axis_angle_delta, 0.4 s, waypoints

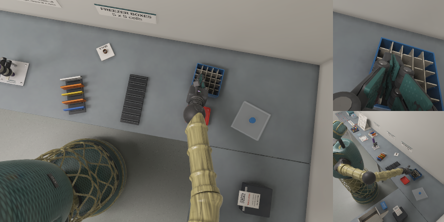R 917 15 867, 60 51 -62, 65 -76 -1, 1. Camera 625 -121 1907, 8 10 -99, 82 -57 1

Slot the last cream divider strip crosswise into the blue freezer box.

position: -0.1 0.0 -0.2; gripper: 0.0
